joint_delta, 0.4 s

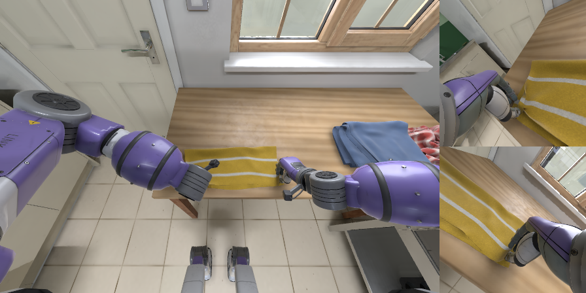R joints 87 70 -121 132 -2 -58 96, 341 -230 824, 3 -3 -100, 100 9 3, 12, tips 16 32 125, 20 60 125, 4 59 125, -13 59 122. L joints 93 27 -124 125 42 -103 166, 321 136 822, 0 0 -100, -58 -81 1, 17, tips 15 -30 124, 21 -62 125, 4 -63 125, -12 -63 121. Torso joints 477. Base. Head 0 57. Camera 133 0 1353, 54 0 -84, 0 -100 0

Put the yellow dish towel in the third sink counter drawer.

R491510499509489501506514t499494500i501508501m500509500r500509500 L499517496509487503492509t500504500i500495500m500495500r500495500
